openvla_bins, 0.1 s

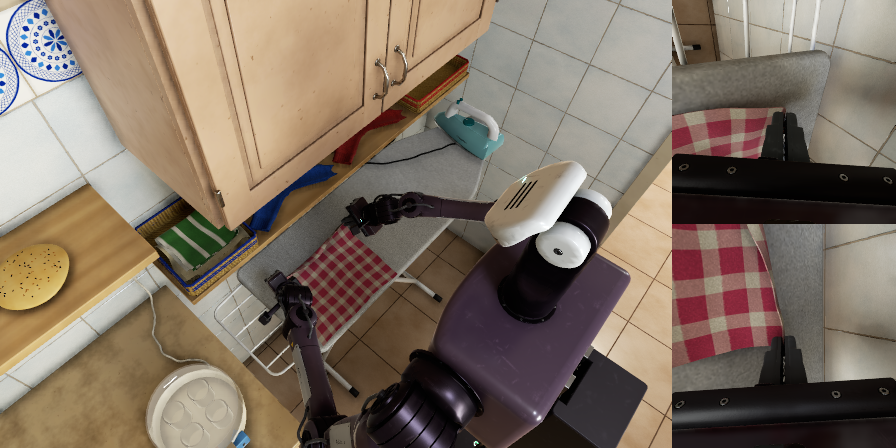R 33 -8 1482, -54 14 83, -56 -79 -23, 2. L -171 179 1352, -35 -2 94, -57 -79 -23, 2. Base. Camera 2140, -2 -58 -81

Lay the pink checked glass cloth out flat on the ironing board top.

128 128 128 128 128 128 0 128 128 128 128 128 128 0 128 128 128
